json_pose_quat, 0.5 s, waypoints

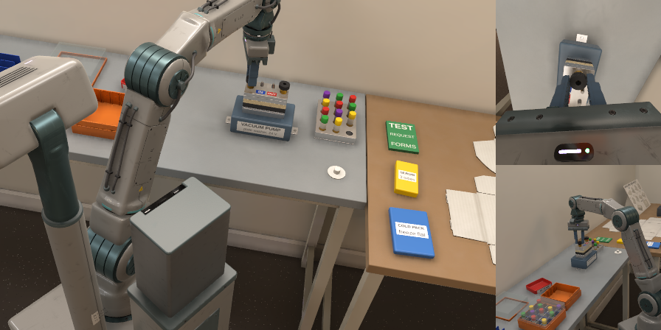R 151 -507 152, -1 0 -100, 75 -66 -1, 26. Base. Camera -530 354 931, 43 -56 -70, -73 -67 9
{"arm": {"position": [0.151, -0.507, 0.152], "rotation": [0.003, -0.912, -0.411, 0.002], "gripper": 0.026}, "base": [0.000, 0.000, 0.000]}

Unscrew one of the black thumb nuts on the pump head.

{"arm": {"position": [0.151, -0.508, 0.152], "rotation": [0.003, -0.801, -0.598, 0.002], "gripper": 0.024}}
